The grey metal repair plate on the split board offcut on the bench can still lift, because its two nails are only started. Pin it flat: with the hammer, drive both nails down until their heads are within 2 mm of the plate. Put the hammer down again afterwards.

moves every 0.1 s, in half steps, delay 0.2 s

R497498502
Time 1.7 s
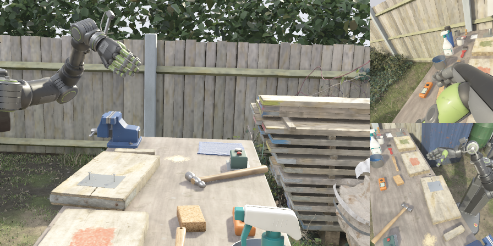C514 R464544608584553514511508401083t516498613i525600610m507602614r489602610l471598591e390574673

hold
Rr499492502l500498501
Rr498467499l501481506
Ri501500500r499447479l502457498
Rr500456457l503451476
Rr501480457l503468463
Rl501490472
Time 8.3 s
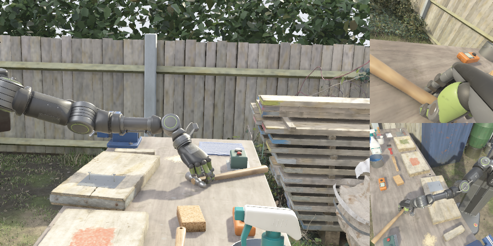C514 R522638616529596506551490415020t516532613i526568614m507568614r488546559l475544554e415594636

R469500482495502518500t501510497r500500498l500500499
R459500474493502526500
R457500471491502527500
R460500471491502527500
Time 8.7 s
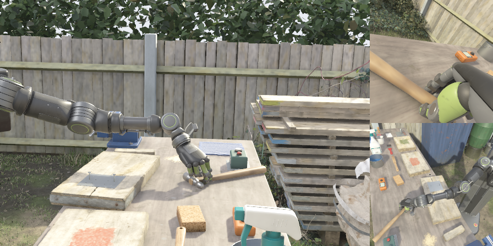C514 R518638613520598503552492415020t517532613i526568614m507568614r488546557l475544552e415594637

R467502479494502520500
R476500485495502515500
R486500493
hold
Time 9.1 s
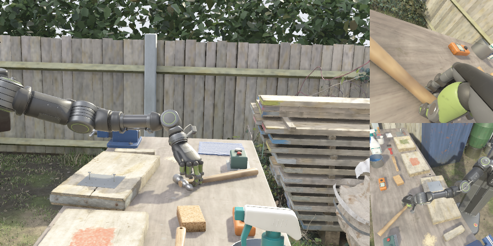C514 R511639608505600498552496415019t517532613i526568613m507568614r488546556l475544552e415594637

hold
Rt501515495i498492499m500493498r500501499l500501500
Rt503529487i498485497m499486495r499501500
Rt506540476i497478493m499479491
Rr500501500
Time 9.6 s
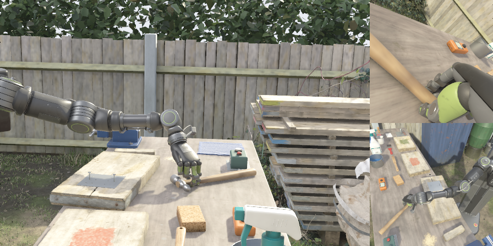C514 R510639607502600497552496414019t517532613i526568614m507568614r488546556l475544552e415593637

R497498499t506541475i498478493m497479491r500501499l500501499
R497494499i498478493
R497486499m494479490
R497474499
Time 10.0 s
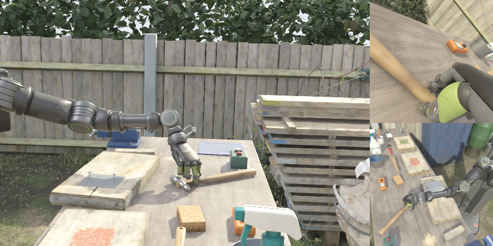C514 R509639607501600497551497414017t517533613i526567613m511567614r488547556l474545552e415593636

R496460500t509541474
R489444502
R485430503t512542474i497481494m494477489
R484426501
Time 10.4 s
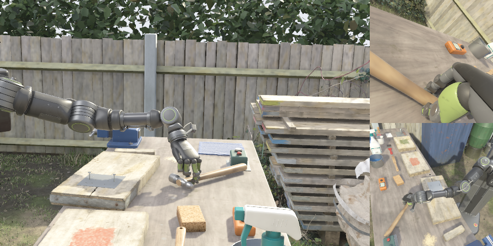C514 R509635607501600497551497414017t513533612i526564613m511567614r488548555l474545551e415593638

R484430501t513542474
R486446500t513543473m498479490
R488462500
R493480500
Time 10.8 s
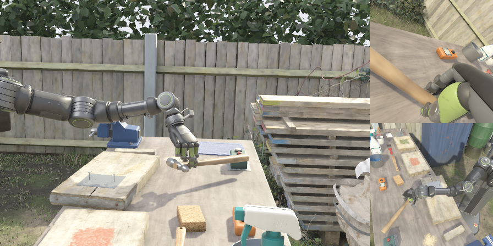C514 R507622607502600497552496414017t515532613i527565613m506566614r488548555l474545551e414590642

R496490500
hold
hold
hold
